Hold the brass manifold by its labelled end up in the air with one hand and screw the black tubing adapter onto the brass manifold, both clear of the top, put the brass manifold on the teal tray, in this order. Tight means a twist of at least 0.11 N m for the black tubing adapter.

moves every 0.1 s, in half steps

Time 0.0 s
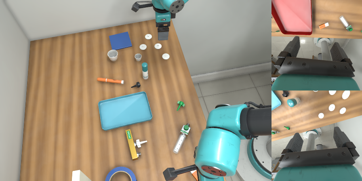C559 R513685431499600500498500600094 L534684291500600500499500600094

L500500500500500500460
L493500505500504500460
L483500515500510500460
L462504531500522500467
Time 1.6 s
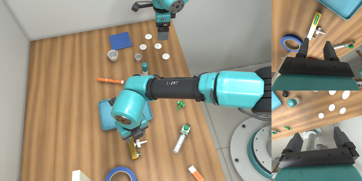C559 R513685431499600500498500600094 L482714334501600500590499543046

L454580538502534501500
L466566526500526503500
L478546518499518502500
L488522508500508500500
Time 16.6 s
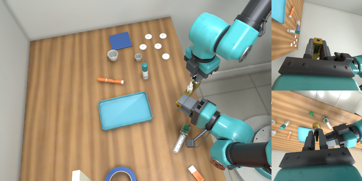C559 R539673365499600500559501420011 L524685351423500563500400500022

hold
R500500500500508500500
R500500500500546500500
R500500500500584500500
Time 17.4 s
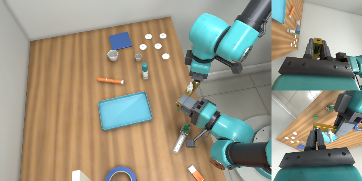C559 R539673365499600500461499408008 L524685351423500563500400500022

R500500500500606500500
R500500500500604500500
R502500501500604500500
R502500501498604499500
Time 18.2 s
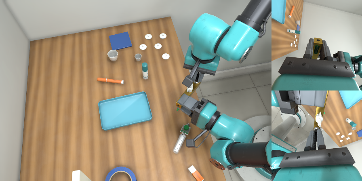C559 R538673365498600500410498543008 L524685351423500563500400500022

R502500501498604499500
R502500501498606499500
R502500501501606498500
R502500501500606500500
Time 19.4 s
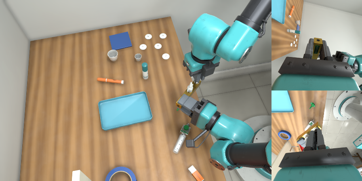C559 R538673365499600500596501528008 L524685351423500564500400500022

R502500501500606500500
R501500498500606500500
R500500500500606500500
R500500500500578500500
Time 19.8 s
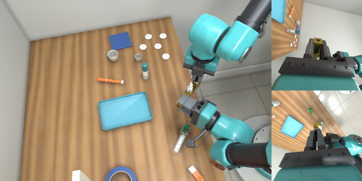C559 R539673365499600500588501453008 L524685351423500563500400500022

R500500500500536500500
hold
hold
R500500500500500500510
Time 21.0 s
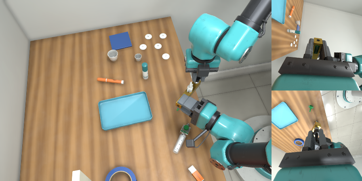C559 R539673365499600500600501509016 L524685351423500563500400500022

R500500500500394500500
R500500500500396500500
R500500500500392500500
R500500500500392500500
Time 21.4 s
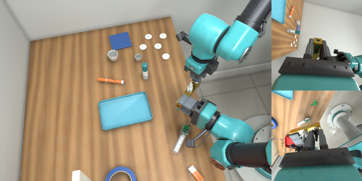C559 R539673365499600500563501578016 L524685351423500563500400500022

R500500500502394501500
R500500500502394501500
R500500500501394498500
R500500500501394498500
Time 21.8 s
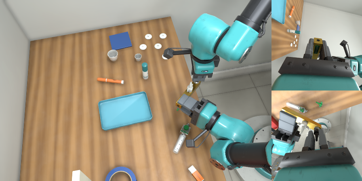C559 R539673365499600500488500599016 L524685351423500563500400500022

R500500500500394500500
R500500500500392500500
R500500500500394500500
R500500500500396500500
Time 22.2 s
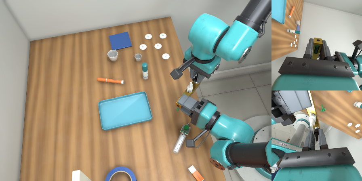C559 R539673365499600500420499561016 L524685351423500563500400500022

R500500500502392501500
R500500500502392501500
R500498500500392500500
R500498500500394500500
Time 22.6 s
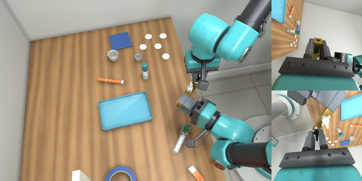C559 R539673365499600500401499484016 L524685351423500563500400500022

R500500500500396500500
R500500500500394500500
R500500500502396501500
R502500501502394501500
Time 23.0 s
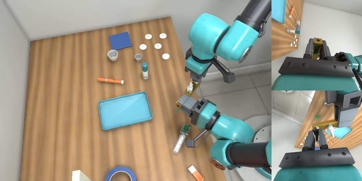C559 R539673365499600500443499418016 L524685351423500563500400500022

R500500500500394500500
R500500500500394500500
R500500500500394500500
R500500500500394500500
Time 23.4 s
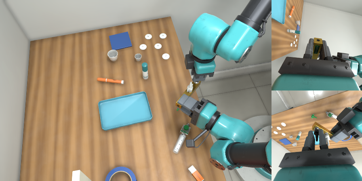C559 R539673365499600500520500402016 L524685351423500563500400500022

R500500500502396501500
R500500500502426501500
R500500500500470500500
hold
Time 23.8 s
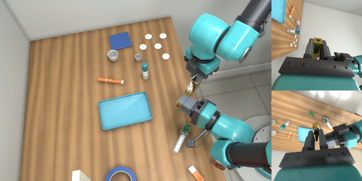C559 R539673365499600500559501420016 L524685351423500563500400500022

R500500500500500500500
R500500500500500500484
hold
hold
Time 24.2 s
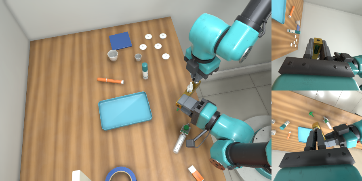C559 R539673365499600500559501420008 L524685351423500563500400500022

hold
R500500500500502500500
R500500500500532500500
R500500500500574500500
R500500500500598500500
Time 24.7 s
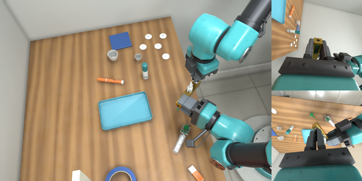C559 R539673365499600500535500406008 L524685351423500563500400500022

R500500500500604500500
R500500500500606500500
R500500500500608500500
R500500500500606500500
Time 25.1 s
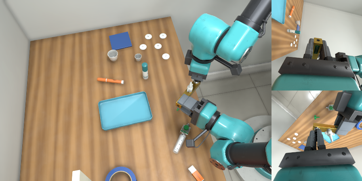C559 R539673365499600500457499410008 L524685351423500563500400500022

R500500500500604500500
R502500501500604500500
R502500501500604500500
R500500500498606499500
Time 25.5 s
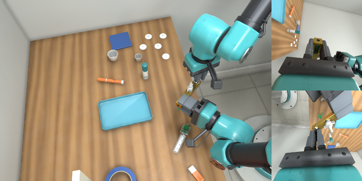C559 R539673365498600500405499467008 L524685351423500563500400500022

R499500502498606499500
R500500503500606500500
R502500501500606500500
R502500501500606500500
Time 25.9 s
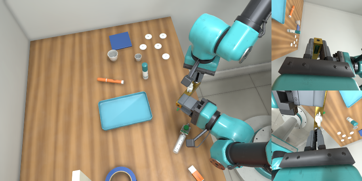C559 R539673365498600500411499546008 L524685351423500563500400500022

R500500500500606500500
R502500501498606499500
R502500501498606499500
R502500501500606500500
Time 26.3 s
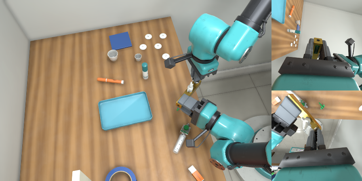C559 R539674365498600500471500596008 L524685351423500564500400500022

R500500500500608500500
R500500500498608499500
R502500501498606499500
R502500501500604500500
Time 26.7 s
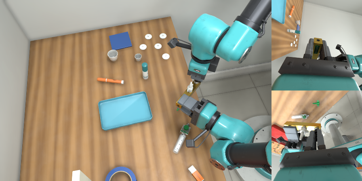C559 R539674365499600500550501587008 L524685351423500564500400500022

R500500500500604500500
R500500500500604500500
R500500500500608500500
R502500501498608499500
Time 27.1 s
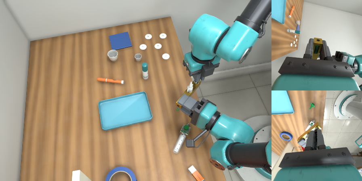C559 R538674365499600500597501524008 L524685351423500563500400500022

R502500501498606499500
R500500500500606500500
R500500500500588500500
R500500500500548500500
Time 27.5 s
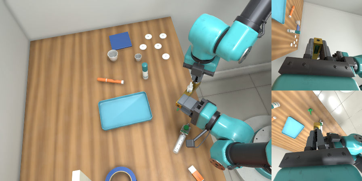C559 R539674365499600500587501451008 L524685351423500563500400500022

hold
hold
R500500500500500500510
R500500500500500500508
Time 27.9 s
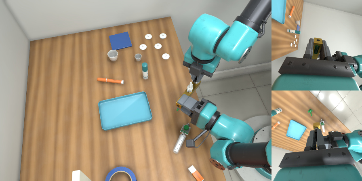C559 R539674365499600500584501446011 L524685351423500563500400500022

hold
hold
R500500500500496500500
R500500500500464500500
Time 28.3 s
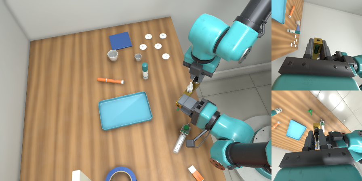C559 R539674365499600500585501447016 L524685351423500563500400500022

R500500500500422500500
R500500500500400500500
R500500500500394500500
R500500500502394501500
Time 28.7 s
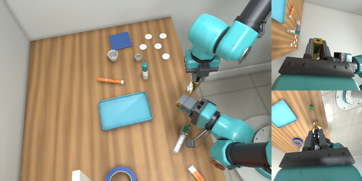C559 R539674365499600500599501512016 L524685351423500563500400500022

R500500500502394501500
R500500500500394500500
R500500500501394498500
R500500500501394498500
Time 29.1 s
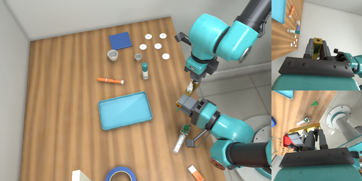C559 R539674365499600500560501580016 L524685351423500563500400500022

R501500498500394500500
R500500500500394500500
R500500500500396500500
R500500500500394500500
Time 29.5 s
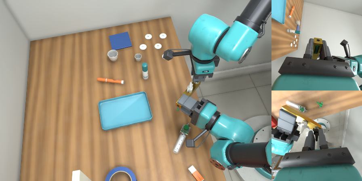C559 R539674365499600500483500599016 L524685351423500563500400500022

R500500500500396500500
R500500500502396501500
R500500500502396501500
R500498500500392500500
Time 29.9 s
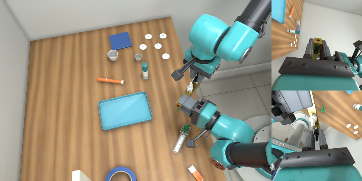C559 R539674365499600500418499557016 L524685351423500563500400500022

R500500500500392500500
R500500500500394500500
R500500500502396501500
R500500500502394501500
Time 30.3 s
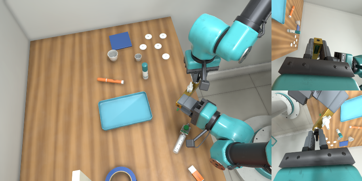C559 R539674365499600500402499480016 L524685351423500563500400500022

R500500500501394498500
R500500500501394498500
R500500500500394500500
R500500500500396500500
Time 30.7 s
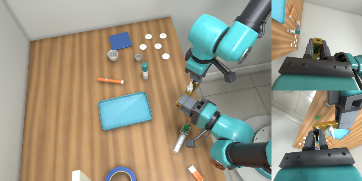C559 R539674365499600500447500415016 L524685351423500563500400500022

R500500500500394500500
R500500500500394500500
R500500500500396500500
R500500500500394500500
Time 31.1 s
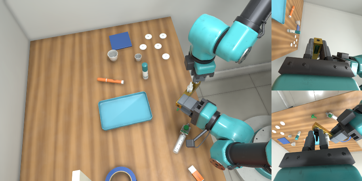C559 R539674365499600500524500403016 L524685351423500563500400500022

R500500500500414500500
R500500500500456500500
hold
hold
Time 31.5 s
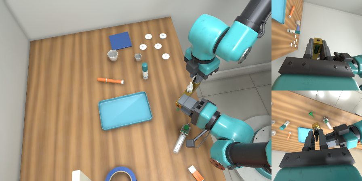C559 R539674365499600500559501419016 L524685351423500563500400500022

R500500500500500500485
hold
hold
hold
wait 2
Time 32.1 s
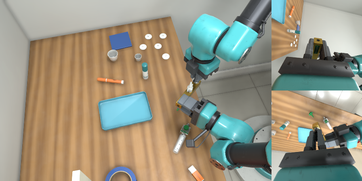C559 R539674365499600500559501420008 L524685351423500563500400500022

hold
hold
R500500500500504500500
R500500500500540500500
R500500500499582502500
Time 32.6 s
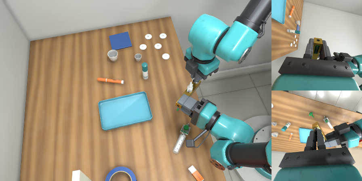C559 R539674365499600500549500413008 L524685351423500563500400500022

R500500500499602502500
R500500500500606500500
R500500500500608500500
R500500500500606500500
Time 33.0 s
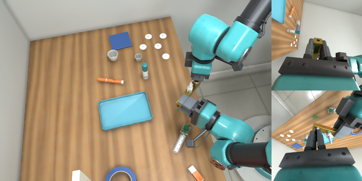C559 R539674365499600500472499404008 L524685351423500563500400500022

R502500501500606500500
R502500501500606500500
R500500500500606500500
R500500500500604500500
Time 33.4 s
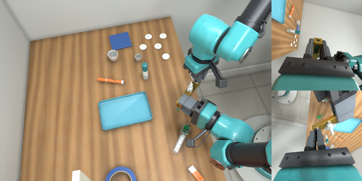C559 R539674365498600500411499454008 L524685351423500563500400500022

R500500500500604500500
R502500501498608499500
R502500501498608499500
R500500503500606500500
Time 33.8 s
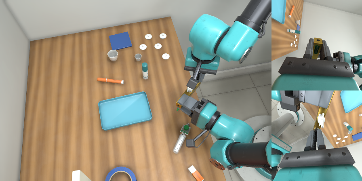C559 R539674365498600500405499532008 L524685351423500564500400500022

R500500500501604498500
R502500501500606497500
R502500501500606500500
R502500501500608500500
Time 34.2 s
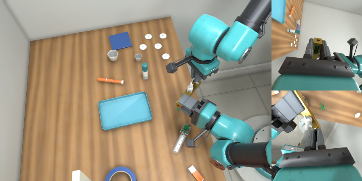C559 R539674365499600500456499590008 L524685351423500564500400500022

R500500500500606500500
R500500500498606499500 L498500499501498498500
R502500501498608499500
R502500501500606500500
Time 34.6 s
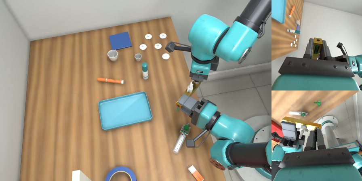C559 R539674365499600500535501594008 L524685351423500563500400500022

R502498501500606500500
R500498500500604500500
R500500500500604500500
R500500500500606500500
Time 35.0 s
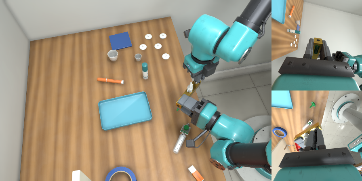C559 R538674365499600500592501540008 L524685351423500563500400500022

R502500501500606500500
R502500501500606500500
R502500501500606500500
R500500500500580500500
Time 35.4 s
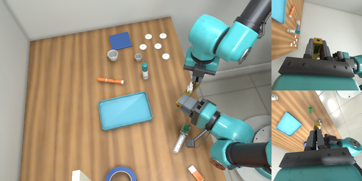C559 R539674365499600500592501461008 L524685351423500563500400500022

R500500500500538500500
R500498500500510500500
hold
hold
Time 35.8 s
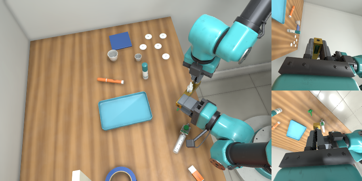C559 R538674365499600500584501446008 L524685351422500563500400500022

R502500501500500500510
R502500501500500500508
hold
hold
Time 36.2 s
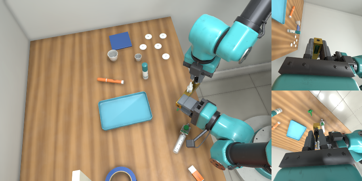C559 R539674365499600500584501446016 L524685351422500563500400500022

R500500500500476500500
R500500500500432500500
R500500500500404500500
R500500500500396500500 L500498500
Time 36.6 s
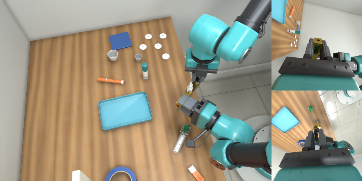C559 R539674365499600500600501496016 L524685351422500563500400500022

R500500500500394500500
R500500500500394500500
R500500500500396500500
R500500500500394500500
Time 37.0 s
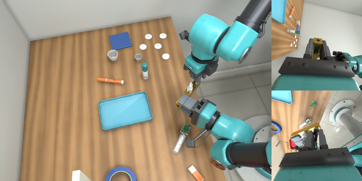C559 R539674365499600500572501569016 L524685351422500563500400500022

R500500500502394501500
R500500500502394501500
R500500500501392498500
R500500500501394498500
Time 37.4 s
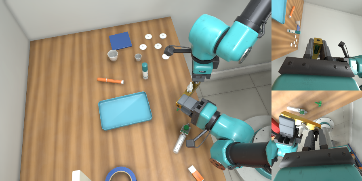C559 R539674365499600500500500600016 L524685351422500563500400500022

R500500500500394500500
R500500500500394500500
R500500500500394500500
R500500500500392500500
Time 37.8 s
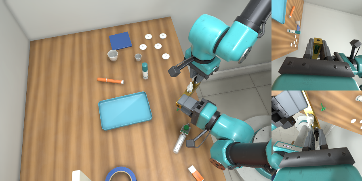C559 R539674365499600500427499569016 L524685351422500563500400500022

R500500500502394501500
R500500500502396501500
R500500500500394500500
R500500500500394500500
